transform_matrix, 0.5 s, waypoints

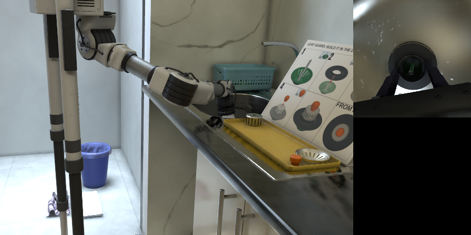R 756 -116 694, 19 -11 -97, -48 -88 0, 59. Base. Camera -88 -1278 1196, 43 86 -28, 90 -44 4
matrix: 0.853 -0.484 0.194 0.756 -0.471 -0.875 -0.111 -0.116 0.223 0.004 -0.975 0.694; gripper: 0.059
base: 0.000 0.000 0.000

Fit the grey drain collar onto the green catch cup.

matrix: 0.854 -0.484 0.194 0.756 -0.471 -0.875 -0.112 -0.116 0.224 0.005 -0.975 0.687; gripper: 0.072
